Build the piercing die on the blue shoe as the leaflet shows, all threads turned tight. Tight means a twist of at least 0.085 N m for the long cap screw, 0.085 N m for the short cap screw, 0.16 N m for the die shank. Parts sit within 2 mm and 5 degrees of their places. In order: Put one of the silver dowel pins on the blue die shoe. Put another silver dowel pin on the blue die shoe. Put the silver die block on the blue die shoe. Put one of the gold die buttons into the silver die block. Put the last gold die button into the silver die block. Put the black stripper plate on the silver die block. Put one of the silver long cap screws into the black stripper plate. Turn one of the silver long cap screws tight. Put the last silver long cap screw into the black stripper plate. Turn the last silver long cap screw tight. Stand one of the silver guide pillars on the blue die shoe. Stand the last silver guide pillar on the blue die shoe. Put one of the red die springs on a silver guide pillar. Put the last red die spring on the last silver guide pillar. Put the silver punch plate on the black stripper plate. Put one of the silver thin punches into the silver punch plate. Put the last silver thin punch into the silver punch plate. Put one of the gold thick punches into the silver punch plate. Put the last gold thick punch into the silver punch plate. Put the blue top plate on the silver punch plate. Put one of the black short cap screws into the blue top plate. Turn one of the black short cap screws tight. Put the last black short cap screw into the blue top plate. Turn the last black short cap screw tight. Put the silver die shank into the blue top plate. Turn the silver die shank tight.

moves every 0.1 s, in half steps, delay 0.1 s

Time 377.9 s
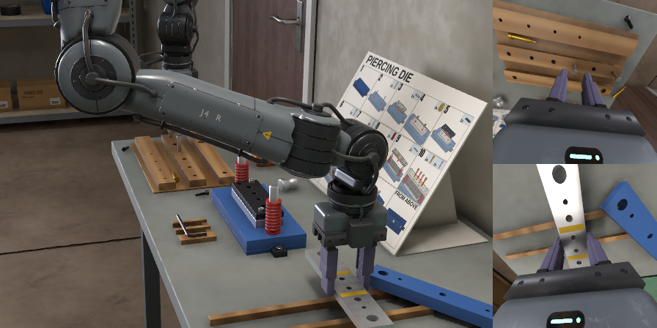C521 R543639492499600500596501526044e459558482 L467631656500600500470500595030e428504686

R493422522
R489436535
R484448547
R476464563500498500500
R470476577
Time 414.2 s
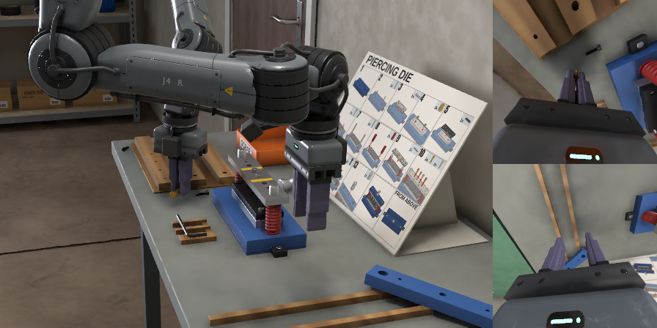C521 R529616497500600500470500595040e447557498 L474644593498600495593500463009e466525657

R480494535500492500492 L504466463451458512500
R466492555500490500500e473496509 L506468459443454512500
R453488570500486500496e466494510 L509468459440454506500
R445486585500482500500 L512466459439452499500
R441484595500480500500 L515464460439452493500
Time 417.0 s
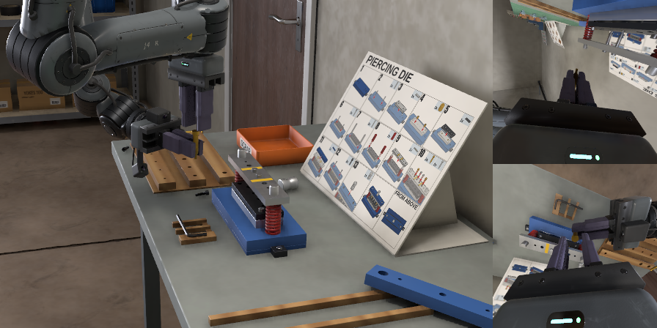C521 R483605570500600499426500568028e440556500 L484615569573506432568500573009e413545653

R500508500
hold
hold
R500500500500500500472
hold
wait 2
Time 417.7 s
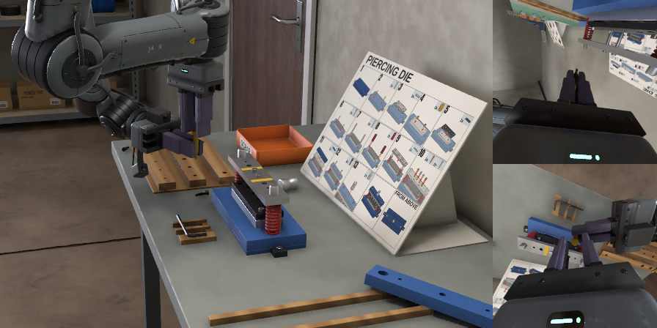C521 R483607570500600499426500568028e442557498 L484615569573506432568500573009e413545653

hold
hold
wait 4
L499500501500500500514
hold
hold
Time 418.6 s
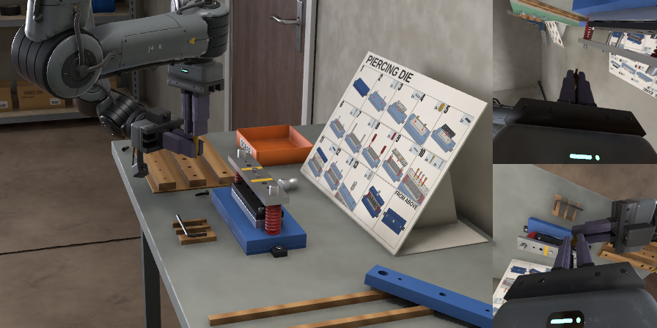C521 R483607570500600500426500568013e442557498 L484615569573506432568500573009e413545653

L500500500
hold
hold
L497500503
L493500507
L487500512
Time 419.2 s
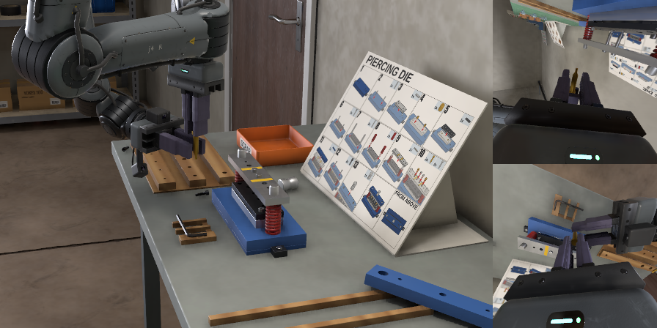C521 R483607570500600499426500568013e442557498 L484615570573506432568500574023e412545654

L481498518
L475498523
L469498528
R507502505500494500500 L476502541504498504508e490480525
R521504511500486500500 L489510562512492513500
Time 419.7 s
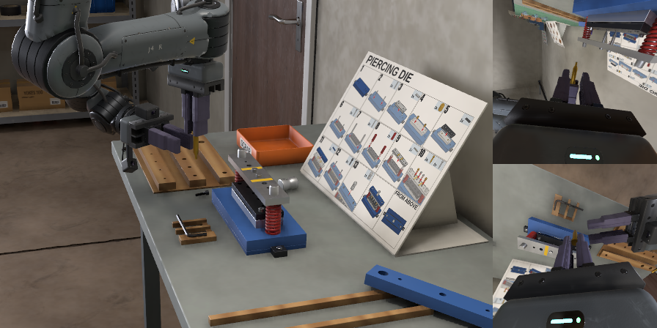C521 R483608570500600499426500567013e442557498 L477615576573506432568500574023e409542656

R539506522501474499500 L500518586517488522511
R553510528500462500500 L500524606521484529500
R561512531500456500500 L499528617524482532507
R565512535500452500500 L499528623525482534500
R562512530500456500500 L497528624525482536500e498434551
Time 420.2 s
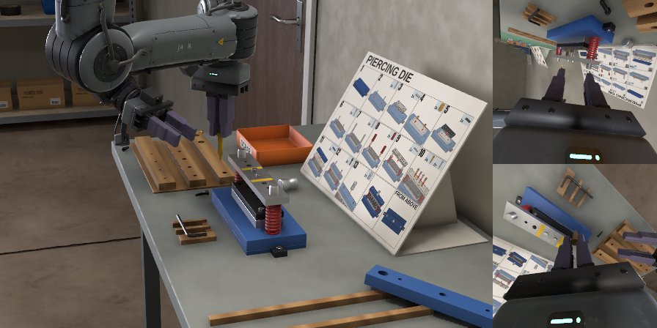C521 R496610576500600499409500540013e451557506 L477621603576537447557500582038e405530670

R551508526500464500500 L496528623522482536500e502436547
R537506517500474500500e541496509 L493528623521482538500
R524506511500482500500e526498498 L490526623520482539500
R514504506501490499500 L492526624518482540503
R508500503501496499500 L495526624517482542500
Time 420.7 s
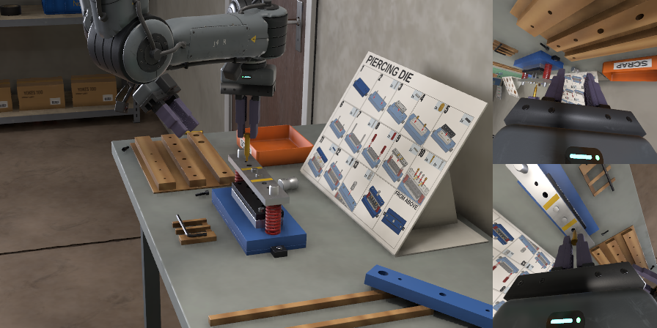C521 R507613582500600499401500514013e465555511 L475628637564571470542500591038e405513681

L492524624515482540500
R497500500 L489524624515482540500
L488524623512482543500
L489522621512482543500
L491520617511482542500
